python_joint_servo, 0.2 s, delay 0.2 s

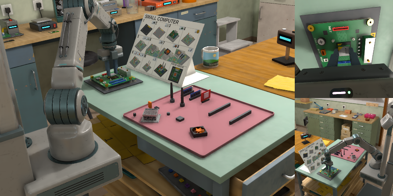R joints -52 43 -6 78 4 60 -45, 461 452 50, 0 -1 -100, 100 2 0, 29. Torso joints 412. Base. Camera -265 -983 626, 49 77 -41, 83 -56 -6
arm.servo_j([-0.908, 0.742, -0.101, 1.361, 0.076, 1.048, -0.792])
arm.gripper.move(0.029)
torso.move(0.412)
base.move(0.000, 0.000, 0.000)

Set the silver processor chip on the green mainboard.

arm.servo_j([-0.904, 0.740, -0.097, 1.368, 0.080, 1.032, -0.800])
arm.gripper.move(0.026)
